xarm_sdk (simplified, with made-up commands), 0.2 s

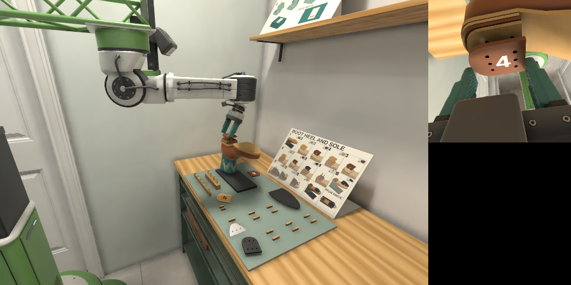R 802 187 1051, -44 0 -90, 0 -100 0, 67. Base. Camera 286 -680 1365, 42 84 -35, 90 -44 2
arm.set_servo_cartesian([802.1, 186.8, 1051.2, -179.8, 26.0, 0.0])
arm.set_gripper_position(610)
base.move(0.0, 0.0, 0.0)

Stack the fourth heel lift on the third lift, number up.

arm.set_servo_cartesian([801.9, 186.0, 1045.8, -179.9, 26.0, 0.0])
arm.set_gripper_position(521)
